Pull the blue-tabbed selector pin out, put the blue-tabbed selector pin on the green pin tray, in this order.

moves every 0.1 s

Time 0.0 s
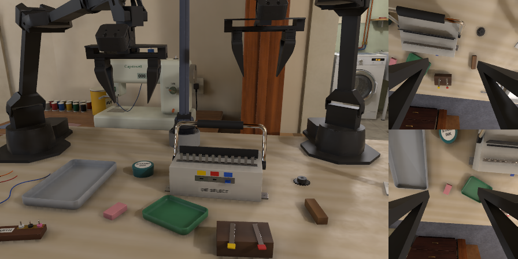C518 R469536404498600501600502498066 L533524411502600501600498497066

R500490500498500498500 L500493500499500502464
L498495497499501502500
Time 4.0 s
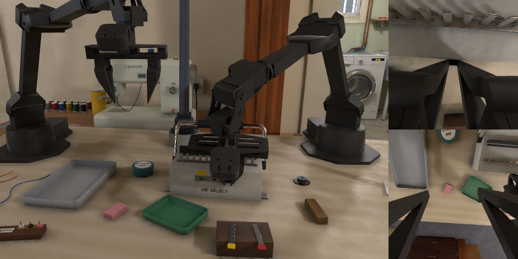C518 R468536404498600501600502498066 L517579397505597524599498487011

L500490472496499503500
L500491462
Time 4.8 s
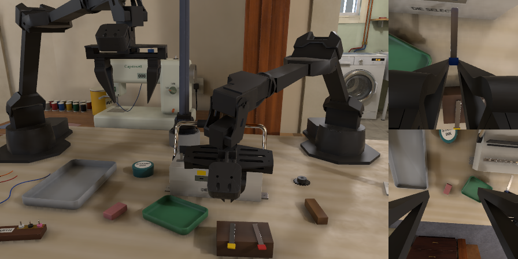C518 R468536404498600501600502498066 L515580381505597524599498487011

L493492493499502501500
hold
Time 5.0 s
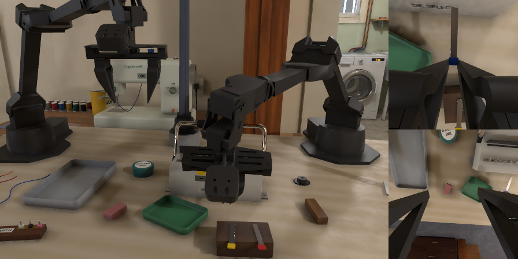C518 R468536404498600501600502498066 L514580381506597524599497487011

hold
L493479497496495503500
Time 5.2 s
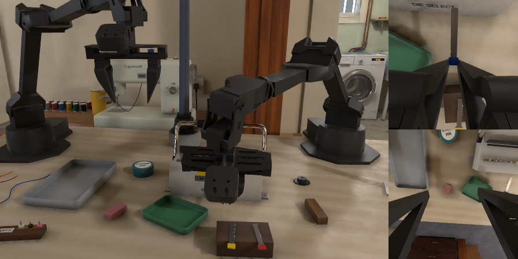C518 R468536404498600501600502498066 L514580381506597524599497486011

L490469497495488504500
L485462498494478504500
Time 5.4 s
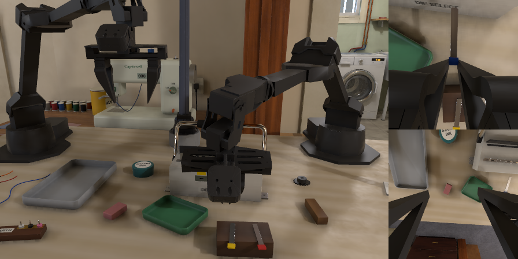C518 R468536404498600501600502498066 L514580381505597524600496494011

L480457499493471505500
L477457501492464504500
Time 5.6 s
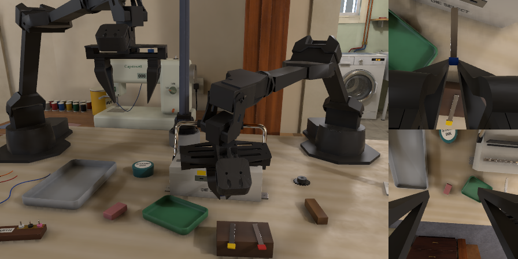C518 R468536404498600501600502498066 L512577380502597523599496512011

L476461502492460503500
L476465503493458502500
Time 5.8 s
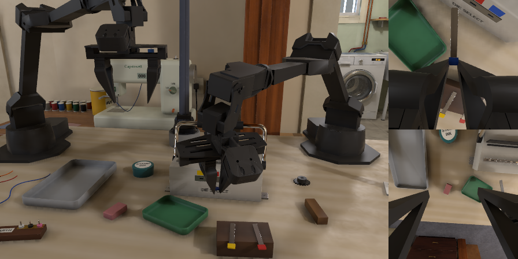C518 R468536404498600501600502498066 L509574381498598520593495535011

L477467502493457502500
L477469501492456503500
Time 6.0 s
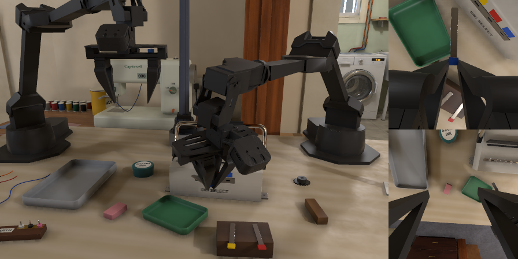C518 R468536404498600501600502498066 L506572381495598516582495558011

L477470500492456503500
L475470500491456504500
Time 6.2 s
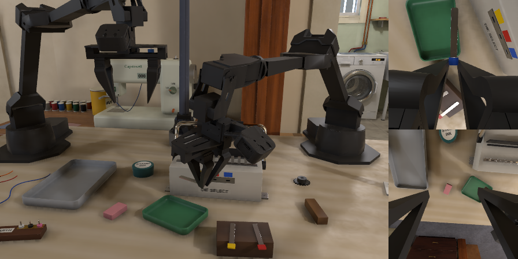C518 R468536404498600501600502498066 L503571381492599511564497577011

L474472500492456504500
L475479500492458503500
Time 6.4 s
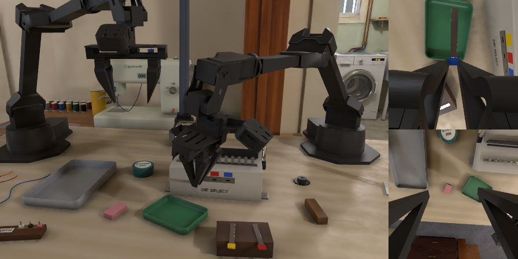C518 R468536404498600501600502498066 L500570381490599506542499591011

L477488501494462501500
L480489500494469501500
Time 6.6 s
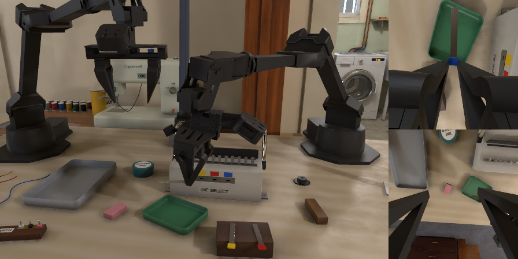C518 R468536404498600501600502498066 L497570381490599501521501598011

L484492500496476501500
L489492499496485502500
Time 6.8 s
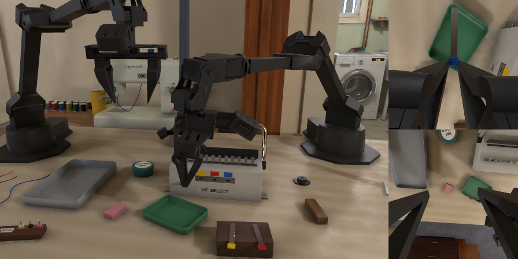C518 R468536404498600501600502498066 L495571381491600499508502600011

hold
hold
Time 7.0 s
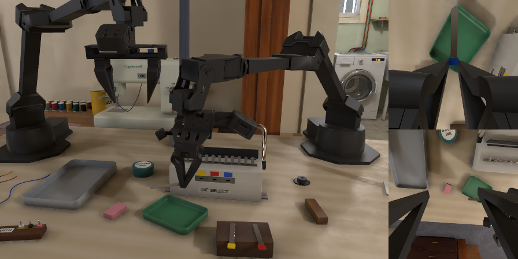C518 R468536404498600501600502498066 L495571381491600497505503600011

hold
L496488502498500503500
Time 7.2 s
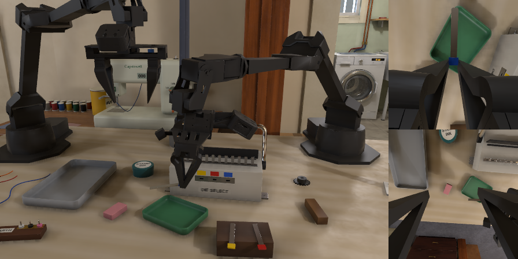C518 R468536404498600501600502498066 L495571381491600497504503600011

L496490503498500504500
L496500505498501505500
